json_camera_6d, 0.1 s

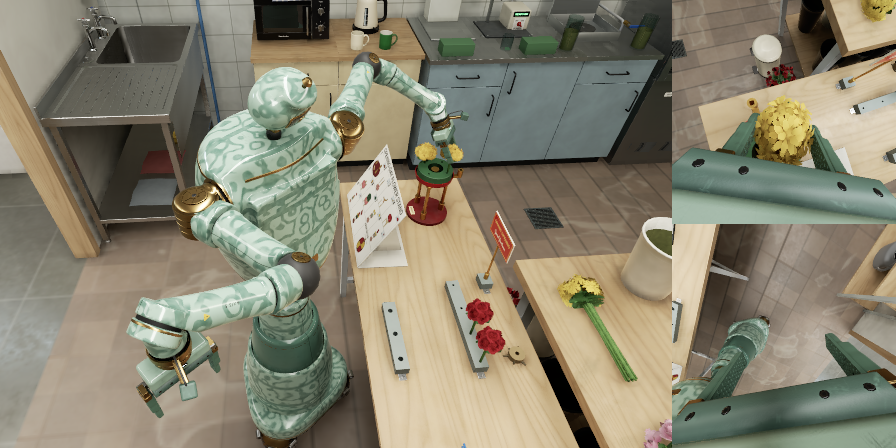R -273 299 840, -2 72 70, -70 49 -52, 110. L 433 -257 1706, 42 77 47, -40 63 -67, 66. Base. Camera 2118, 2 -72 -70
{"right": {"position": [-0.273, 0.299, 0.840], "rotation": [0.716, 0.500, -0.488, -0.698, 0.488, -0.524], "gripper": 0.110}, "left": {"position": [0.433, -0.257, 1.706], "rotation": [0.813, -0.088, -0.576, -0.403, 0.628, -0.666], "gripper": 0.066}, "base": [0.000, 0.000, 0.000]}

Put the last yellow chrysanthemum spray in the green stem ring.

{"right": {"position": [-0.273, 0.299, 0.839], "rotation": [0.715, 0.500, -0.488, -0.698, 0.488, -0.523], "gripper": 0.110}, "left": {"position": [0.432, -0.250, 1.713], "rotation": [0.813, -0.088, -0.576, -0.403, 0.628, -0.665], "gripper": 0.064}, "base": [0.000, 0.000, 0.000]}
